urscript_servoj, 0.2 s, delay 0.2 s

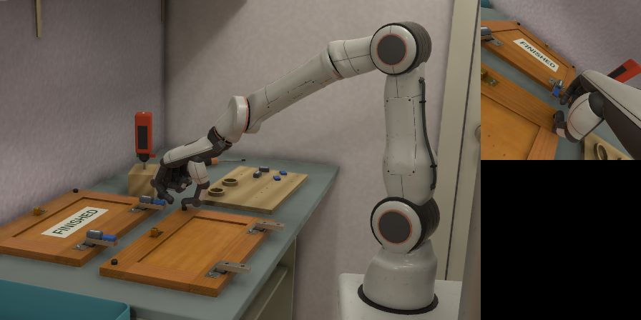R joints 28 1 122 28 21 -48, 585 -206 828, 10 -3 -99, 97 -22 11, 6, tips 24 47 154, 25 87 157, 9 62 105, -14 58 94, -30 56 84. Torso joints 317. Camera 274 1383 1391, 10 -96 -26, -99 -11 3
servoj([0.4814, 0.0128, 2.1247, 0.4875, 0.3676, -0.8438])
rq_move(243)
set_thumb([0.024, 0.047, 0.154])
set_index([0.025, 0.087, 0.157])
set_middle([0.009, 0.062, 0.105])
set_ring([-0.014, 0.058, 0.094])
set_little([-0.030, 0.056, 0.084])
set_torso([0.317])

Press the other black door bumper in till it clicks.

servoj([0.4793, 0.0325, 2.1401, 0.5517, 0.3354, -0.8940])
set_thumb([0.024, 0.046, 0.155])
set_middle([0.009, 0.061, 0.105])
set_ring([-0.014, 0.058, 0.093])
set_little([-0.030, 0.055, 0.085])
